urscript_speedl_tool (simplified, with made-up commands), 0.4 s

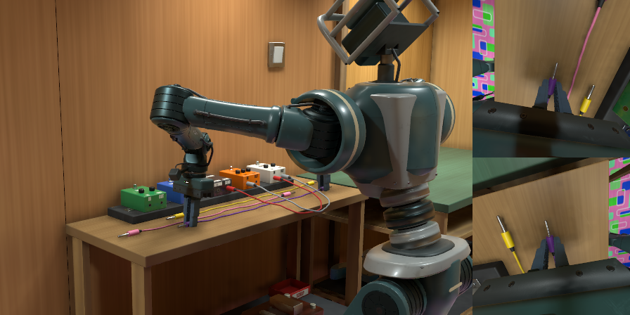R 294 452 1947, 6 99 8, 71 1 -70, 12. L -118 452 1533, -8 99 -7, -71 0 71, 12. Base. Camera 465, 0 18 98, 100 -1 0

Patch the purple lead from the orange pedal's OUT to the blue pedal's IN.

right: speedl(in_tool([-0.003, 0.002, -0.053, 0.00, 0.00, -0.07]), a=5)
right: rq_move(254)
left: speedl(in_tool([0.002, -0.003, -0.053, -0.01, 0.00, 0.07]), a=5)
left: rq_move(254)
set_base([0.000, 0.000, 0.000])
